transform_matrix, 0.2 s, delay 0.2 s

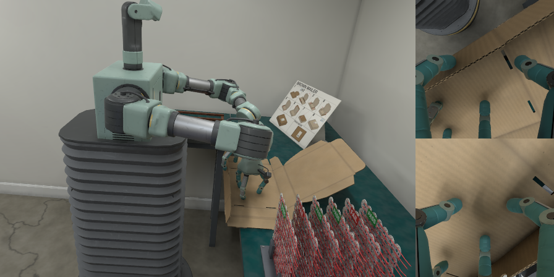R 455 -42 17, 2 0 -100, -100 -6 -2, 69, tips 0 -43 145, 36 21 146, -37 22 146. L 420 107 38, -10 6 -99, 3 100 5, 89, tips 0 53 147, 46 -24 145, -46 -26 146. Base. Camera 267 -1028 661, 2 91 -41, 100 1 7
right matrix: 0.058 -0.998 0.018 0.455 -0.998 -0.058 0.003 -0.042 -0.002 -0.018 -1.000 0.017; gripper: 0.069; thumb: 0.000 -0.043 0.145; index: 0.036 0.021 0.146; middle: -0.037 0.022 0.146
left matrix: -0.995 0.035 -0.096 0.420 0.029 0.998 0.057 0.107 0.098 0.054 -0.994 0.038; gripper: 0.089; thumb: 0.000 0.053 0.147; index: 0.046 -0.024 0.145; middle: -0.046 -0.026 0.146
base: 0.000 0.000 0.000

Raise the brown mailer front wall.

right matrix: 0.061 -0.998 0.022 0.454 -0.998 -0.061 0.002 -0.043 0.000 -0.022 -1.000 0.007; gripper: 0.075; index: 0.038 0.024 0.148; middle: -0.040 0.028 0.147
left matrix: -0.977 0.031 -0.210 0.400 0.019 0.998 0.056 0.107 0.211 0.051 -0.976 0.041; gripper: 0.081; index: 0.031 -0.026 0.146; middle: -0.046 -0.026 0.147
